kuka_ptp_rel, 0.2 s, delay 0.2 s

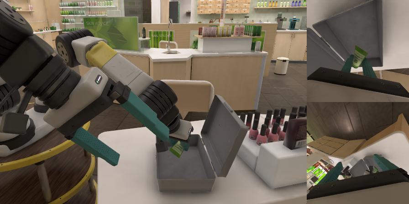R joints 15 19 -25 92 49 55 26, 651 -405 272, 60 30 -74, -79 11 -60, 110. L joints -43 68 -20 51 -25 80 -68, 705 -97 87, 18 57 -80, -95 31 0, 31. Camera 752 -719 484, -20 91 -37, 98 21 -1

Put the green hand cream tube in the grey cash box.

L: PTP_REL {A1 0.86, A2 1.29, A3 0.77, A4 0.82, A5 0.57, A6 -2.48, A7 0.78}
L: GRIP(25.6)
